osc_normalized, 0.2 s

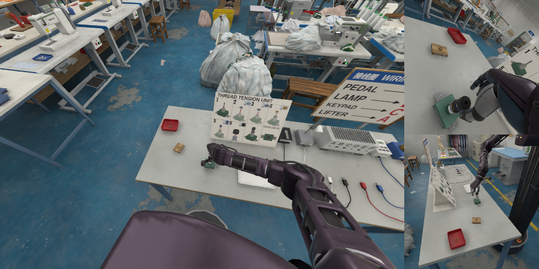R 443 109 99, 0 0 -100, 81 59 0, 31, tips 9 8 104, 13 68 105, 6 36 62, -8 33 56, -18 32 50. Base. Camera 118 25 781, 52 21 -82, 37 -93 0

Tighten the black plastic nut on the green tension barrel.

[-0.069, -0.040, -0.001, 0.000, 0.000, 0.000, 0.24, 0.010, -0.001, 0.001, 0.000, 0.000, 0.000, 0.000, 0.000, 0.000, 0.000, 0.000, 0.000, 0.000, 0.000, 0.000, 0.000, 0.000, 0.000]
